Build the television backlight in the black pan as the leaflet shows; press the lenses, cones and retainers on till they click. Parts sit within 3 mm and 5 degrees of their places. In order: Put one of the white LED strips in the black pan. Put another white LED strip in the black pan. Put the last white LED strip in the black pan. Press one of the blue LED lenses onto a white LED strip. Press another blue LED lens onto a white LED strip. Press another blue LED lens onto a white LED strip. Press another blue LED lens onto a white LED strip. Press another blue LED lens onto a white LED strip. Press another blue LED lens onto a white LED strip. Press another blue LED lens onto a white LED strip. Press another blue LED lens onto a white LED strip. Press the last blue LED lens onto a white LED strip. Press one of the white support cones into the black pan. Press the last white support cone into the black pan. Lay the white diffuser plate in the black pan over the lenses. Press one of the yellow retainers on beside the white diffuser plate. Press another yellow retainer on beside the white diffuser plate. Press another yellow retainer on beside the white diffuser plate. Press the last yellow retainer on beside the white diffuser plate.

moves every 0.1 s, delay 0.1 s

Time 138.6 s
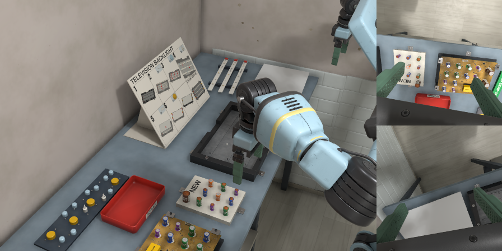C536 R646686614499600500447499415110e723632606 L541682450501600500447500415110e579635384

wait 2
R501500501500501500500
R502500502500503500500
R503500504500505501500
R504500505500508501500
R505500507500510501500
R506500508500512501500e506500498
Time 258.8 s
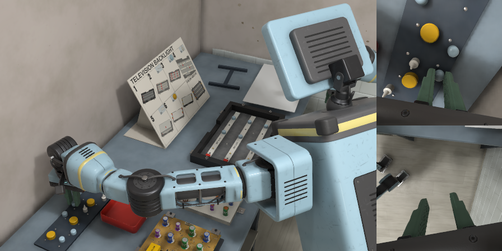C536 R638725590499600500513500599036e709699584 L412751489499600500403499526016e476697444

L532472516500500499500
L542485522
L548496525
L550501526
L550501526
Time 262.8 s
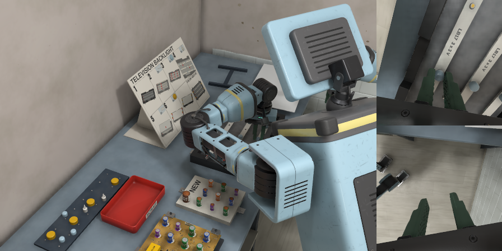C536 R638725590499600500513500599036e709699584 L571751569500600501403500526016e509704523

L499510500
L499510500
L499514500
L499515500499500500500
hold
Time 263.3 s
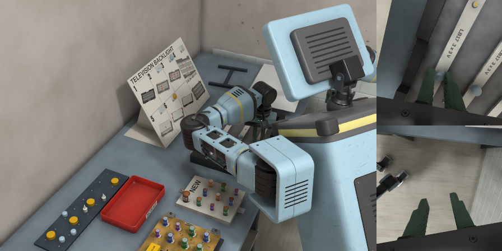C536 R638725590499600500513500599036e709699584 L571753569500600501403500526016e509706522

L499515500
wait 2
L499510500
L500506500
L500502500
L500498500
L500497500
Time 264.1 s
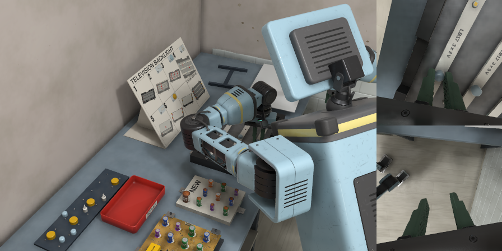C536 R638725590499600500513500599036e709699584 L571753569500600500403500526016e509706523

hold
hold
hold
L500501500
L500503500
hold
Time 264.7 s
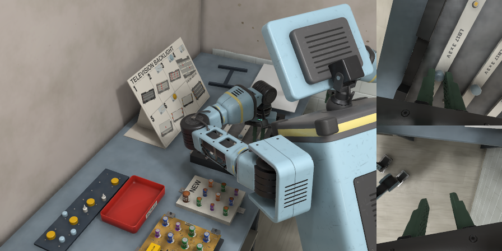C536 R638725590499600500513500599036e709699584 L571753569500600500403500526016e509706523

hold
hold
L500500500500500500510
hold
hold
hold
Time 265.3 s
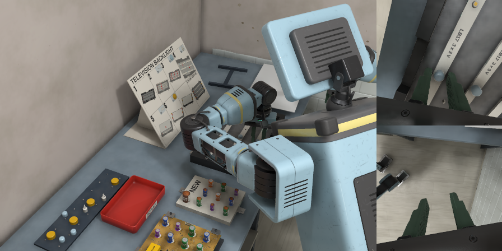C536 R638725590499600500513500599036e709699584 L571753569500600501403500526026e509706522

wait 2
L500494500
L500482500e500487502
L493473496
L479471489
L465478481
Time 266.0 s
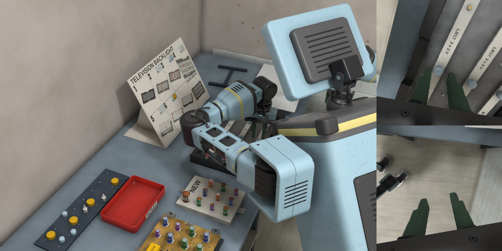C536 R638725590499600500513500599036e709699584 L570746569500600501403500526026e508702522

L457489476
L453497474
L452500474
L452500474e469497457
L452500473e471496453
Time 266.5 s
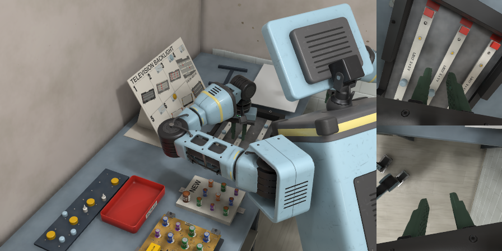C536 R638725590499600500513500599036e709699584 L548740556500600501403500526026e491701505

L452500473e475497452
L452500474
L452500474
L452500474
L453500474
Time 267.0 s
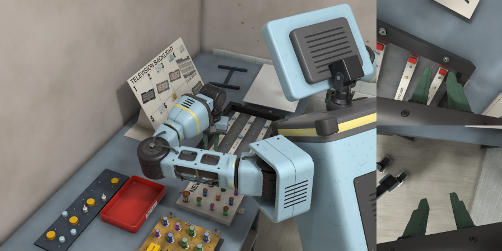C536 R638725590499600500513500599036e709699584 L521740542500600501403500526026e478699478

L453500474
L452500474
L451500473
L452500474
L452500473
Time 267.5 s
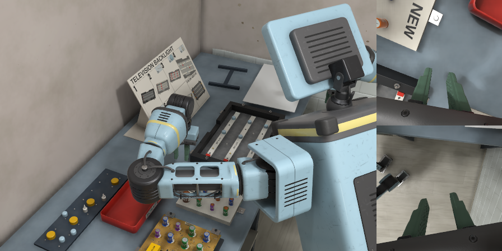C536 R638725590499600500513500599036e709699584 L496740528501600500403500526026e475697454

L452500474
L452500474
L452500473500500501500
L452499473
L452500474
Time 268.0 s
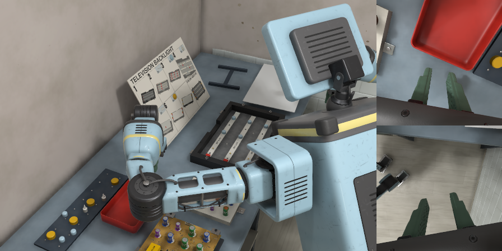C536 R638725590499600500513500599036e709699584 L469740514501600500403501526026e477694437

L453500474
L453500473
L453500473
L452500474
L452500474
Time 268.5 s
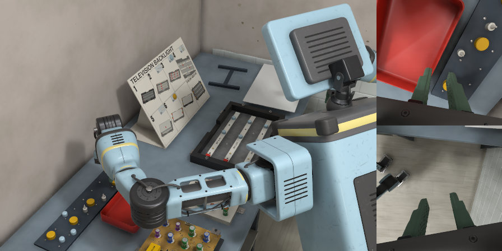C536 R638725590499600500513500599036e709699584 L444740500501600500403501526026e479693431

L453500474500500501500
L452500473
L453502474e495501518
L456505476e494500524
L464509481e495500525
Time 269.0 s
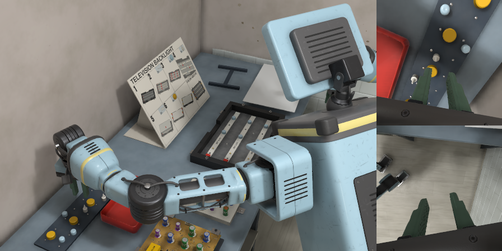C536 R638725590499600500513500599036e709699584 L418741485501600501403501526026e477694436

L477516488e498503518
L488516495e499503510
L496509499e500504504
Le500501500
hold
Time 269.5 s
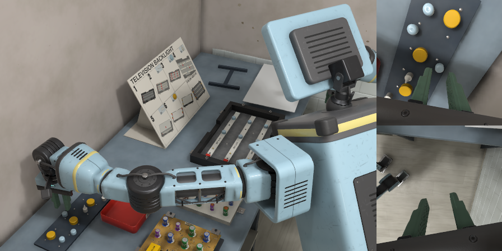C536 R638725590499600500513500599036e709699584 L406747480501600501403500526026e476695445

hold
hold
L500509501
L500518501499500501500
L500519501
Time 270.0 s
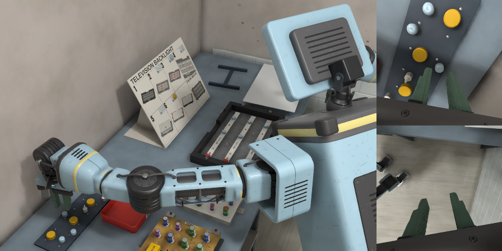C536 R638725590499600500513500599036e709699584 L406748480500600500403500526026e476695445

L500516500
L500509500
hold
hold
L500500500500500500474
hold
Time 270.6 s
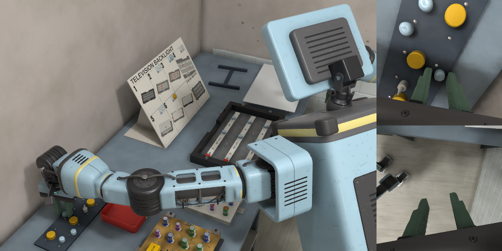C536 R638725590499600500513500599036e709699584 L406755480500600500403500526026e476697445

hold
hold
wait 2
L500498500
L500489500
L502478501
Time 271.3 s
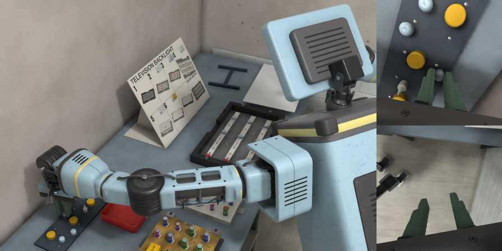C536 R638725590499600500513500599036e709699584 L406755480500600500403500526016e476697445

L510469507
L520467513
L531477522501500499500
L539491527
L543499529500500499500
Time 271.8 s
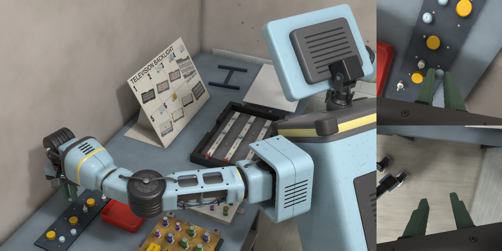C536 R638725590499600500513500599036e709699584 L414741485499600500403499526016e477694439

L545500530
L545500531
L545501530
L544501530
L544501530
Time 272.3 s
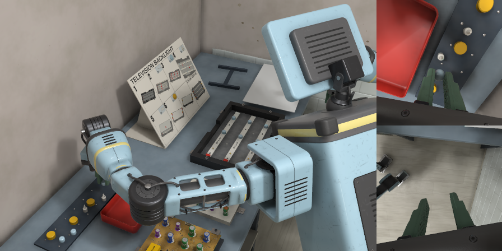C536 R638725590499600500513500599036e709699584 L438740501499600500403499526016e478694434

L544501531
L544501530e496500515
L544500530
L544500530
L544501530500500499500
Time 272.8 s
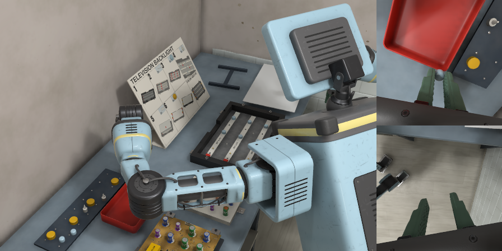C536 R638725590499600500513500599036e709699584 L462740517499600500403499526016e476694440

L544500530
L544500530
L544501529e499503533
L544501529e501503536
L544499530e503504539
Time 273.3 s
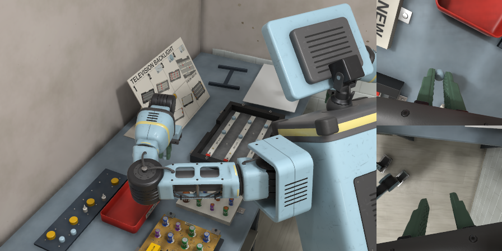C536 R638725590499600500513500599036e709699584 L486741533499600500403500526016e475697456

L544500530e505502541
L544501529
L544500529
L543500529500500499500
L542502529
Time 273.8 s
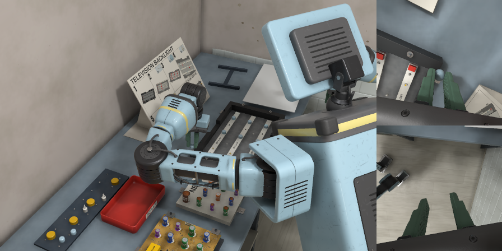C536 R638725590499600500513500599036e709699584 L510740548499600500403499526016e478699479

L539505527
L529511519
L517515510
L506511504e503502505
L501504501
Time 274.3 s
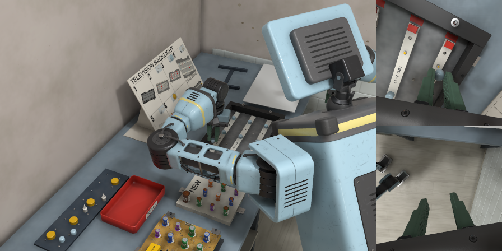C536 R638725590499600500513500599036e709699584 L528745560500600500403500526016e485703496

hold
hold
L499509500
L499518500
L499518500
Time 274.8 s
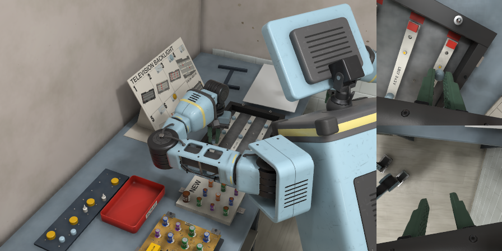C536 R638725590499600500513500599036e709699584 L528747560500600500403500526016e485703496

L499514500
L500511500
L500510500
L499512500
L499516500
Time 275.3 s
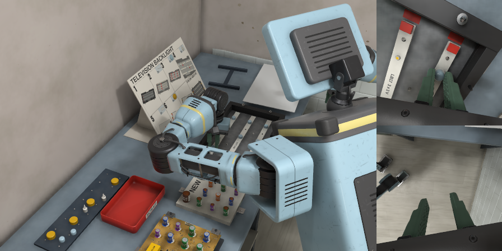C536 R638725590499600500513500599036e709699584 L528753560500600501403500526016e485706495

L499517500
hold
hold
L499512500
L499507500
L500502500
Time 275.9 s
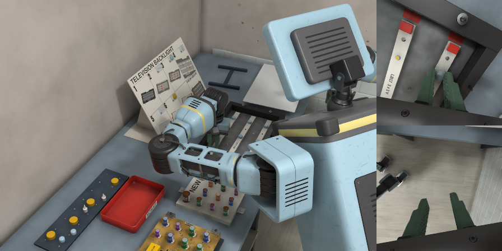C536 R638725590499600500513500599036e709699584 L528753560500600501403500526016e485706495

L500498500
hold
L500498500
hold
hold
L500501500
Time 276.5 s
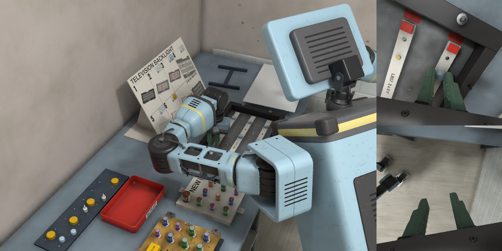C536 R638725590499600500513500599036e709699584 L528752560500600500403500526016e485706495

L500502500
hold
hold
hold
L500500500500500500510
hold
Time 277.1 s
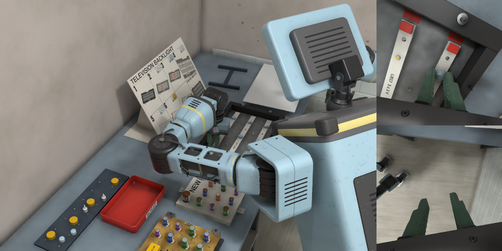C536 R638725590499600500513500599036e709699584 L528753560500600500403500526016e485706495

hold
hold
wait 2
L500494500
L500483500
L494474494e495484495
